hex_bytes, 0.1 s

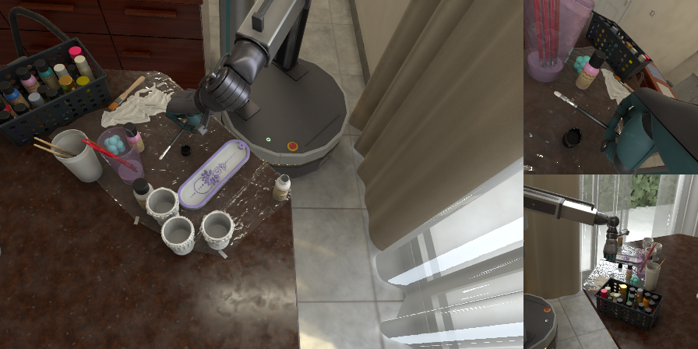R -128 767 518, -3 100 -2, -88 -2 47, 0, tips 18 39 104, 20 53 103, 7 32 72, -8 28 67, -17 30 59. Camera 1587, 8 89 45, 100 -9 0

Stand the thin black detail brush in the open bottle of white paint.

82C7C17B17B685F70BFFF800800800800800800800800800800800800800800800
